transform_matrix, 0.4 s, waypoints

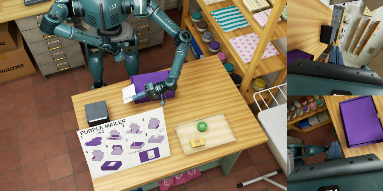R 305 135 1031, -7 58 -81, 99 13 1, 0. L 558 153 1021, 18 -95 -25, 5 -25 97, 0. Base. Camera 1459 197 2442, -54 0 -84, 5 100 -3
right matrix: -0.108 0.992 -0.069 0.305 0.807 0.128 0.577 0.135 0.581 0.007 -0.814 1.031; gripper: 0.000
left matrix: 0.982 0.055 0.183 0.558 0.191 -0.247 -0.950 0.153 -0.007 0.967 -0.253 1.021; gripper: 0.000
base: 0.000 0.000 0.000

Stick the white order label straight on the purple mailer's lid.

right matrix: -0.108 0.992 -0.068 0.305 0.807 0.128 0.577 0.135 0.581 0.008 -0.814 1.031
left matrix: 0.983 0.043 0.177 0.495 0.182 -0.180 -0.967 0.266 -0.010 0.983 -0.185 1.014
